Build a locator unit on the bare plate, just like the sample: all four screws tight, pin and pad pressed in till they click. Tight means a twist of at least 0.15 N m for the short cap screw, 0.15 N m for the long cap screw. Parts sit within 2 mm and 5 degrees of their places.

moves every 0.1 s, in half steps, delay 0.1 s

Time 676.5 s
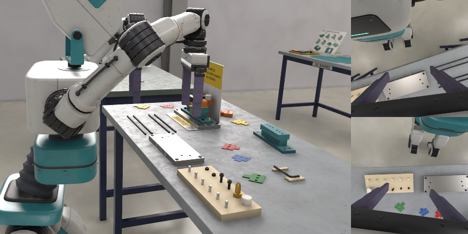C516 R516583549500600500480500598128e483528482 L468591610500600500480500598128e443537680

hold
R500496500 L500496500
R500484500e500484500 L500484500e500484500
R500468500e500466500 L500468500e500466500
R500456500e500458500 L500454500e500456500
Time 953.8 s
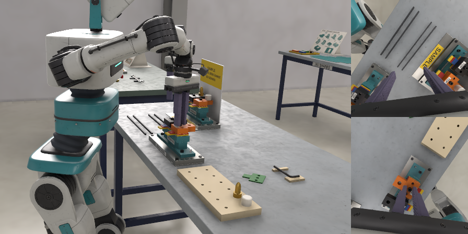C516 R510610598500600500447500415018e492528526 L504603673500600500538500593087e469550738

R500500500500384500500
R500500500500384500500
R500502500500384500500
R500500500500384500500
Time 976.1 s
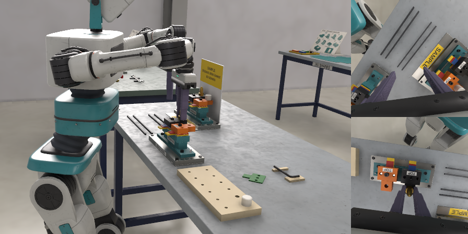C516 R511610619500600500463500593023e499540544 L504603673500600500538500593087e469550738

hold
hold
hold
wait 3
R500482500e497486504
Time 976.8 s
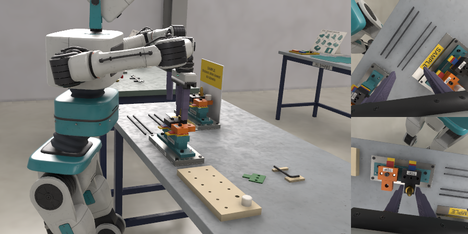C516 R512610619500600500463500593038e499540544 L504603673500600500538500593087e469550738

R500452502e493468505
R505432482500504500506
R517428450500508500500
R530444419500512500500
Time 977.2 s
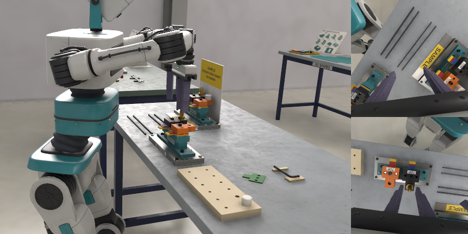C516 R512598616500600500465500594038e497532540 L504603673500600500538500593087e469550738

R537472396500516500500
R543490387500520502500
R543498385498522502500
R543502387498524500500
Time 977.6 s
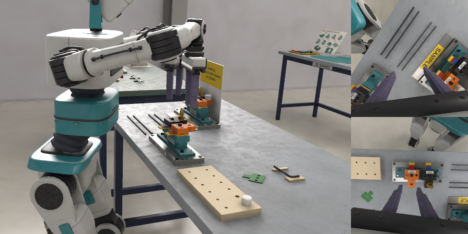C516 R521592592500600501478499597044e492533520 L504603673500600500538500593087e469550738

R543502385498526500500e466506426
R543500385500526500500e465504434
R543498385500528500500e466508443
R541500385498528500500e469510451
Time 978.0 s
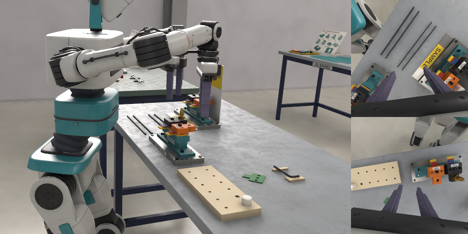C516 R530592567500600501497499600044e484535505 L504603673500600500538500593087e469550738

R543500385498528500500e471508460
R543500385498530500500
R543500387498530500500
R543500387498528500500
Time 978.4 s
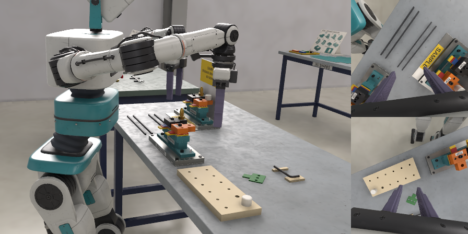C516 R540592541500600501520500598044e479537497 L504603673500600500538500593087e469550738

R541500385498528500500
R543504385498528498500
R543512387498526498500
R539534398498524500500
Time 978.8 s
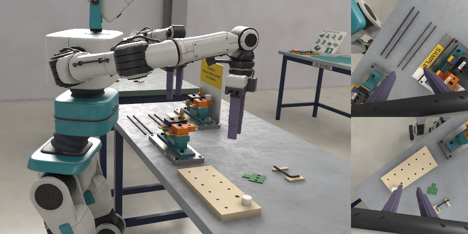C516 R549593515500600501541500591044e478540495 L504603673500600500538500593087e469550738

R534564416498522500500
R525592441498520498500
R514608470498518498500
R507608491498516498500e501540494
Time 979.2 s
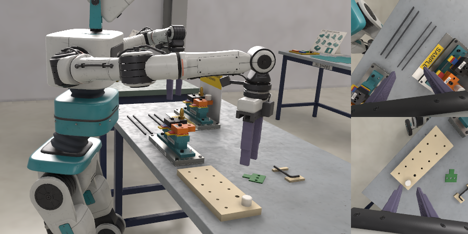C516 R555609498499600501555500583044e480548496 L504603673500600500538500593087e469550738

R502596498498512498500e499532494
R500576500498508498500
R502558500
R502536502500500500460
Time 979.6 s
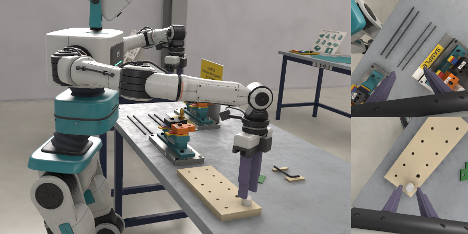C516 R555629498500600500562500578044e480555496 L504603673500600500538500593087e469549738

R500514502500498500460
R500502502500500500460
R500500500
R500500500500500500469
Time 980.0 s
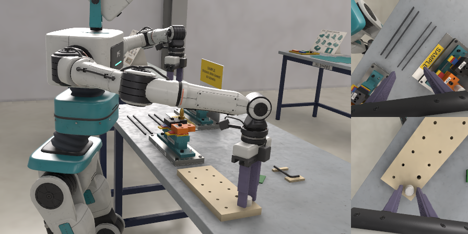C516 R555632498500600500562500578027e481555496 L504603673500600500538500593087e469549738

hold
hold
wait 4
R500466502500498500500
R496434512500496500500
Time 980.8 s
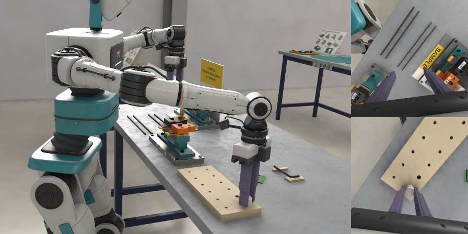C516 R555629498500600500561500579026e480554496 L504603673500600500538500593087e469549738

R483430550500488500500
R467444590500480500500
R460458609502474500500
R457466615502470502500
